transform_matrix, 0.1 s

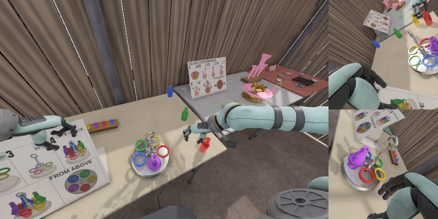R 359 -247 151, -1 1 -100, 60 80 1, 38, tips 12 14 105, 20 64 105, 5 65 106. L 406 184 272, 0 0 -100, -70 72 0, 22, tips 13 -15 104, 13 -63 105, 6 -36 63. Base. Head -18 35. Camera 155 -28 571, 69 -25 -68, -31 -95 5
right matrix: -0.803 0.597 -0.006 0.359 0.596 0.803 0.013 -0.247 0.012 0.007 -1.000 0.151; gripper: 0.038; thumb: 0.012 0.014 0.105; index: 0.020 0.064 0.105; middle: 0.005 0.065 0.106
left matrix: -0.716 -0.699 -0.005 0.406 -0.699 0.716 0.000 0.184 0.004 0.003 -1.000 0.272; gripper: 0.022; thumb: 0.013 -0.015 0.104; index: 0.013 -0.063 0.105; middle: 0.006 -0.036 0.063
base: 0.000 0.000 0.000
head: -0.315 0.606

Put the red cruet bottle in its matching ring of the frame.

right matrix: -0.706 0.708 -0.001 0.360 0.708 0.706 0.007 -0.288 0.006 0.004 -1.000 0.146; thumb: 0.013 0.014 0.105
left matrix: -0.716 -0.699 -0.004 0.406 -0.699 0.716 0.001 0.184 0.002 0.004 -1.000 0.272
